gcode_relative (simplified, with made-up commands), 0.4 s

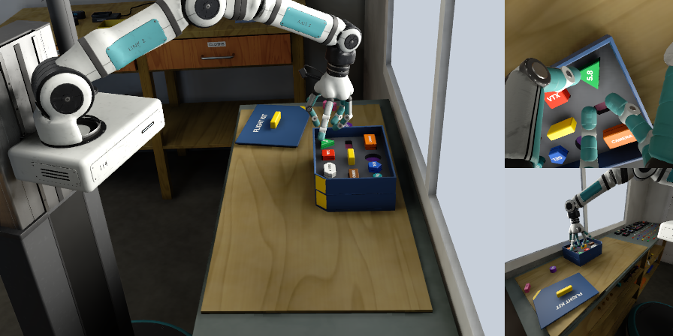R 496 509 949, -18 -5 -98, 89 43 -18, 37, tips 0 -28 147, 111 -36 131, 16 22 147, -15 21 146, -113 -37 129. Base. Camera 927 -915 1708, -37 78 -52, 92 38 -8

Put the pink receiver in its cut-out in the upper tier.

G91 G1 X0.4 Y-0.8 Z0.9
M100 (index) 0.5 -0.4 -0.9
M100 (base) -1.2 3.2 0.0
